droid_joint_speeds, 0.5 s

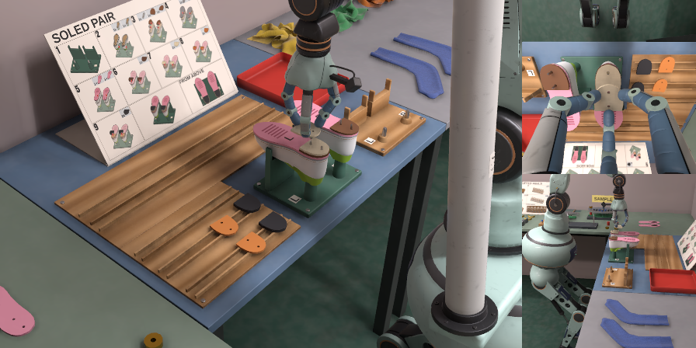R joints -3 -2 131 0 41 -57, 313 20 179, 1 1 -100, 49 87 1, 31, tips 0 -22 147, 21 12 148, -21 12 148. Torso joints 223. Base. Camera -300 861 849, 52 -60 -61, -75 -66 1

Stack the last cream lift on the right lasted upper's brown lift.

[0.56, 0.01, 0.08, 0.15, -0.07, -0.67, 0.89, 0.000, 0.000, 0.000, 0.000, 0.000, 0.000, 0.000, 0.000, 0.000, 0.000, 0.000, 0.000, 0.000]
